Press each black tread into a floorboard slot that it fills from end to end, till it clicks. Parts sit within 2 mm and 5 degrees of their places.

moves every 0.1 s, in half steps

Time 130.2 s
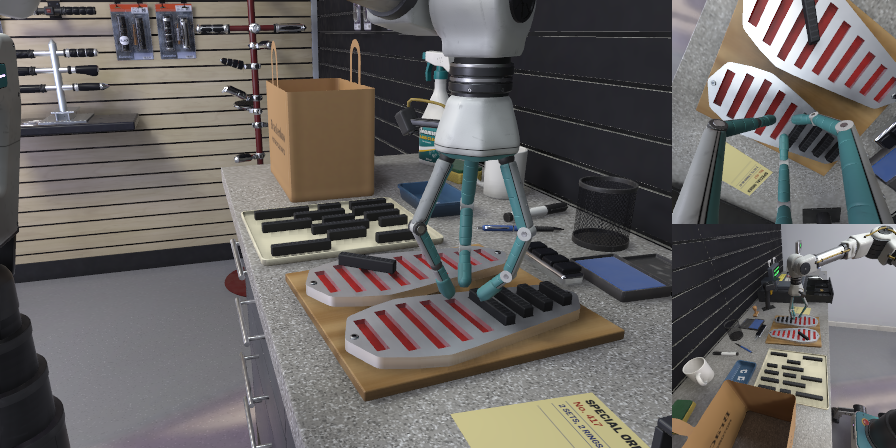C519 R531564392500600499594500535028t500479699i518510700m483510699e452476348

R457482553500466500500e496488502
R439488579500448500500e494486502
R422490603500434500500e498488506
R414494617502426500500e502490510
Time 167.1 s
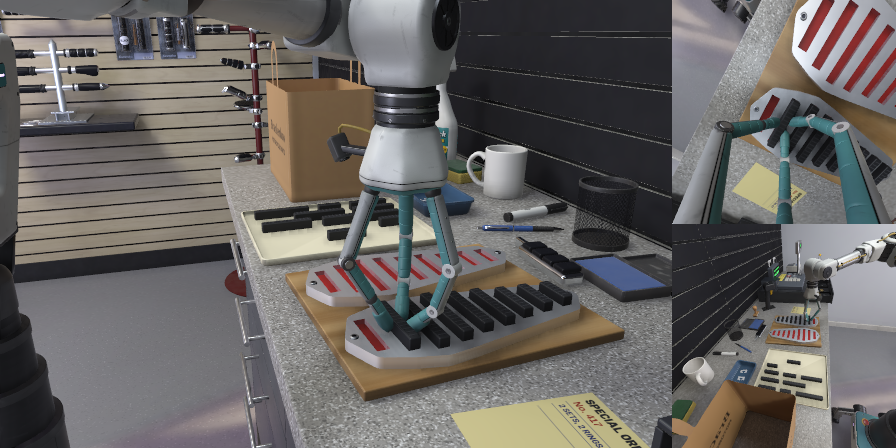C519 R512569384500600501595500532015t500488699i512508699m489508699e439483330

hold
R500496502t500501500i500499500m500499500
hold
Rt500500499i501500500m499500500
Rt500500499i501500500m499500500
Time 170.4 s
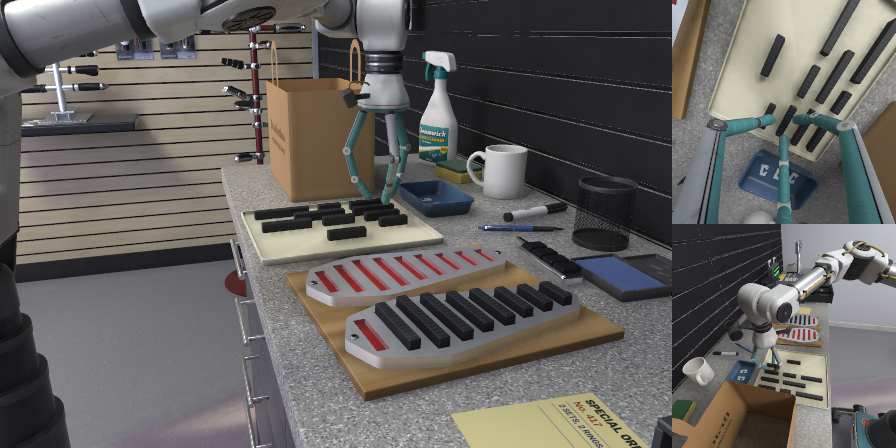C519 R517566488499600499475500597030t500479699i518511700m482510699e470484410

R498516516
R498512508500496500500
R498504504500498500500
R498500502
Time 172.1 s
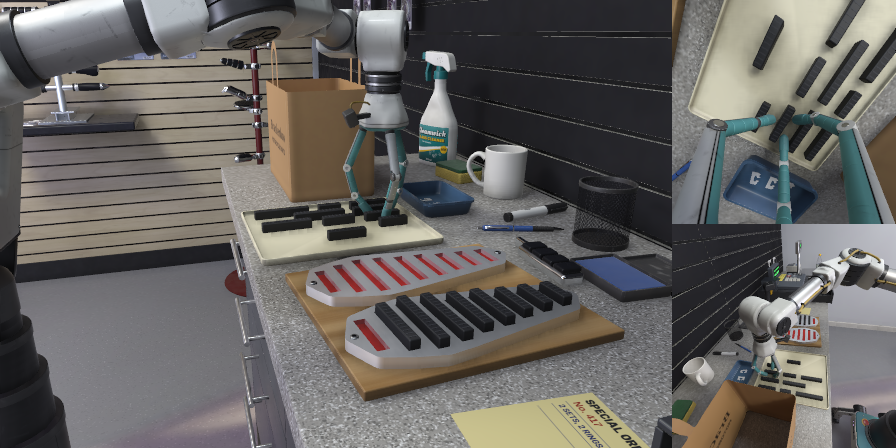C519 R517574490500600500473500596030t500479699i518511700m482510699e471488411

Rt500510500i493496500m507496500
hold
Rt500508500
Rt500506500i497497500m504497500
Rt500509499i496495499m506496499
Rt500512497i494493498m507494498
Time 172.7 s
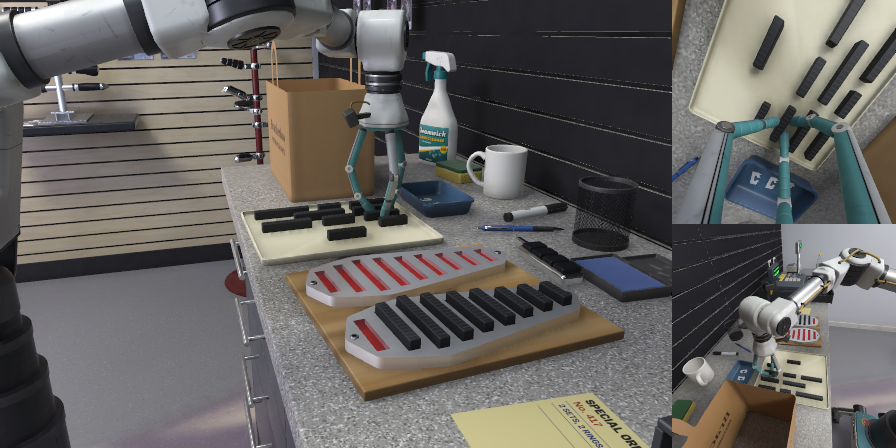C519 R517573490500600500473500596017t500486701i513509700m487508700e471488411

Rt500514496i493491497m508493497
Rt500515494i492489496m508491496
Rt500517492i492488495m508490495
hold
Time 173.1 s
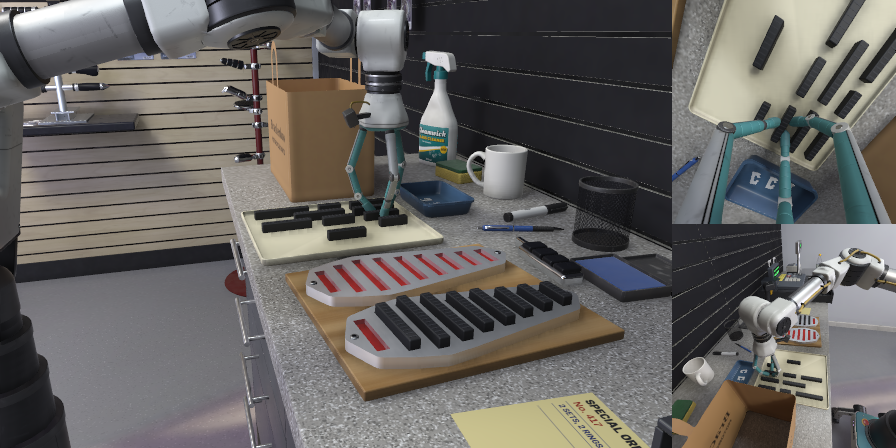C519 R517574490500600500473500596014t500488700i512508700m489509700e471488411

hold
hold
hold
R498480502
R498460500
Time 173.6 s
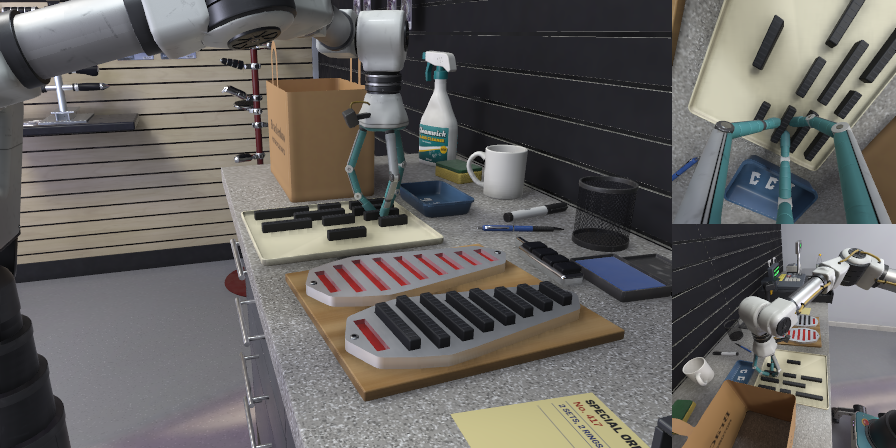C519 R517573490500600500473500596014t500488699i512508700m489509699e471488411

R496444488500506500500
R493440470500512500500e492464472
R489450440500526500500
R486462410500538500500
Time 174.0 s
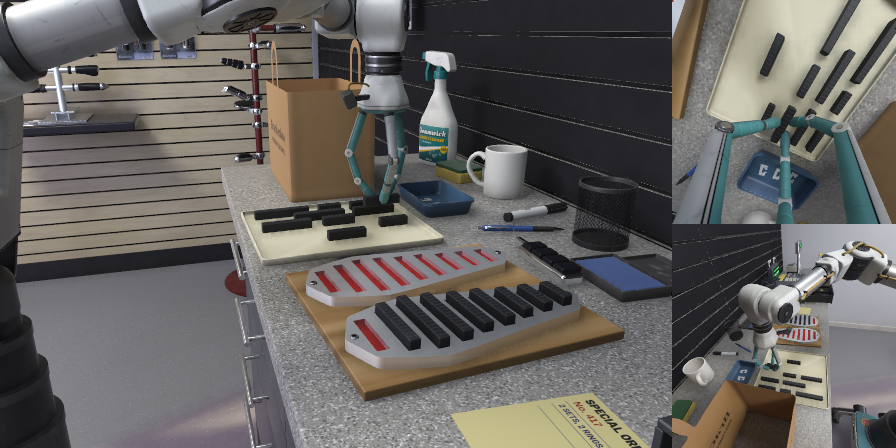C519 R517565486500600500478500598014t500488699i512508700m489509699e470483407

R482478382500548500500e488464386
R480488366500556500500
R478494358500558500500
R478496354498560502500e470480369
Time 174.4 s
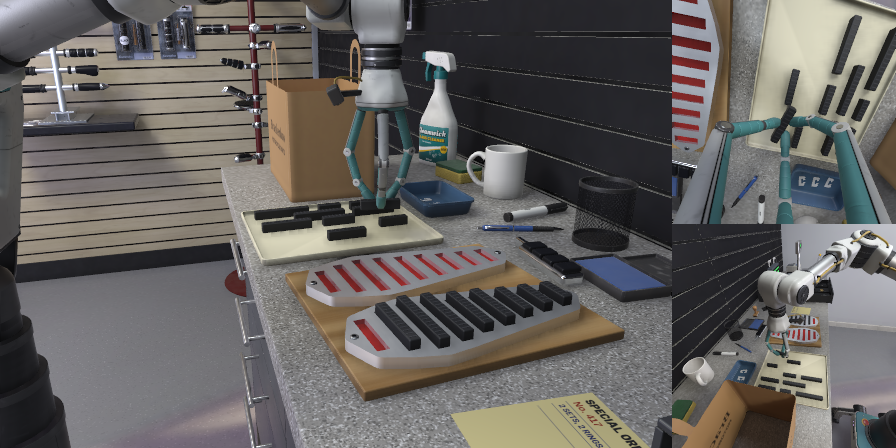C519 R515563467500600501505499600014t500488699i512508700m489509699e468477388

R478496354498560502500e464482373
R478498354498562502500e460486379
R478498356500562502500e452490377
R478498356500560500500e450496383
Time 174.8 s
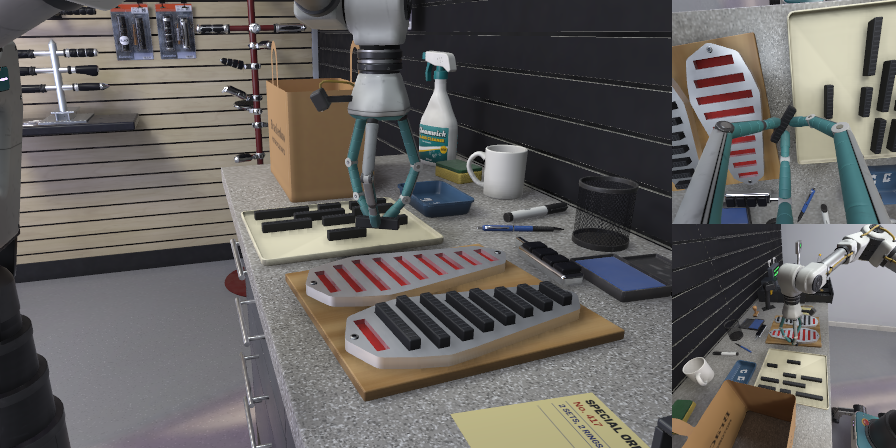C519 R512562447500600500533500594014t500488699i512508700m489509699e462474368

R478498354500560500500e444502383
R478498354498560500500e438506385
R478498354498560502500e436512391
R478498356498560502500e432516395
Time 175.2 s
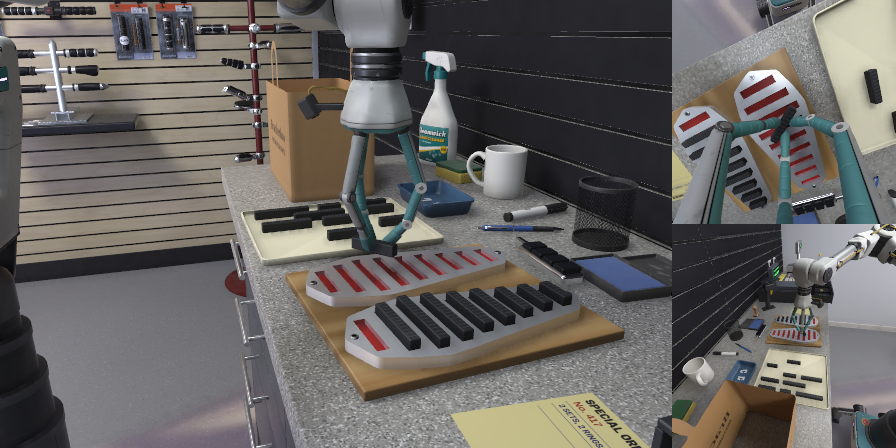C519 R509563421500600501565499576014t500488699i512508700m489509699e452474349

R478498356498560502500e428520399
R478498358498560500500e426522405
R478498366498556500500
R482498380500552500500
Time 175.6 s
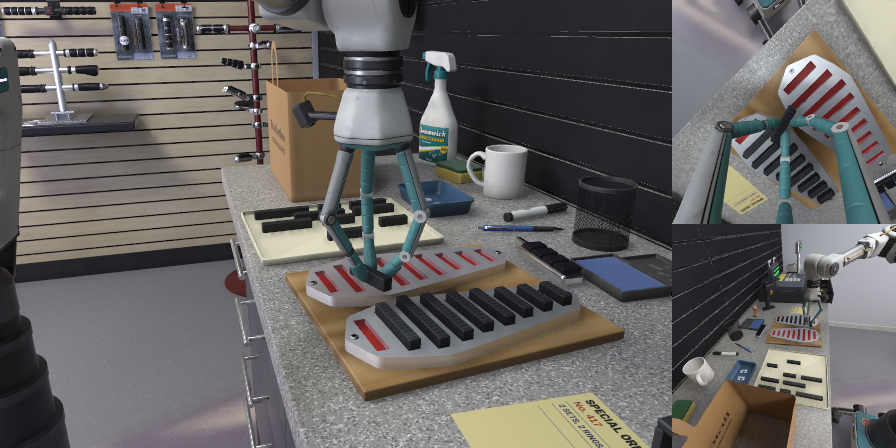C519 R506563401500600500584500555014t500488699i512508700m489509699e441477334

R486502404500542500500
R489508426500532500500e465546451
R491514452498520500500e481542468
R492518472498512500500
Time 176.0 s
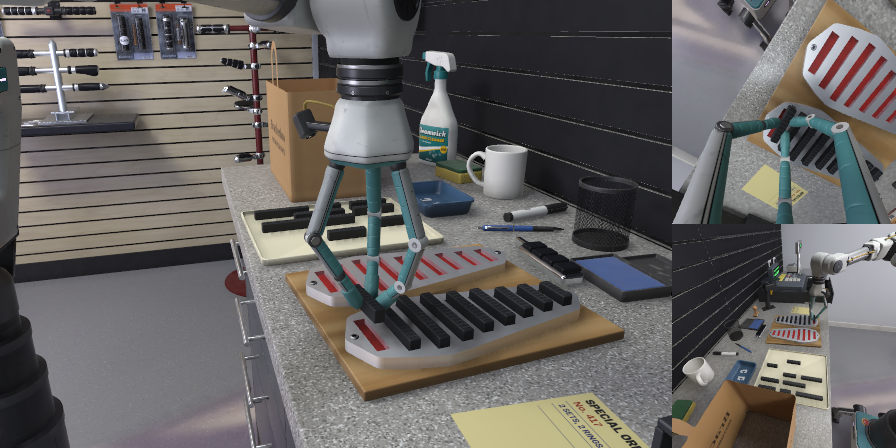C519 R504564385500600501594500534014t500488699i512508700m489509699e434483325

R496518486498506500500
R498512496
R498506500
hold
